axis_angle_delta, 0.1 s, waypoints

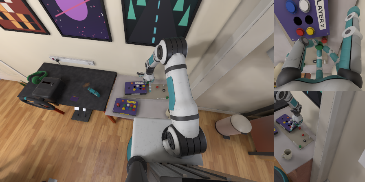R 606 117 84, 0 0 -100, 51 -86 0, 21, tips 0 -18 146, 100 -32 140, 11 15 146, -11 15 146, -99 -32 140. Camera 8 191 971, 48 3 -87, 6 -100 0

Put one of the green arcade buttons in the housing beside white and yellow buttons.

position: -1.4 5.0 0.1; rotation: 0.08 0.03 -1.00 2.3; gripper: 0.6; thumb: 0.0 1.0 -0.5; index: -0.1 0.0 0.0; middle: -0.4 -0.5 -0.4; ring: 0.5 -0.9 -0.5; little: 0.5 0.1 0.3
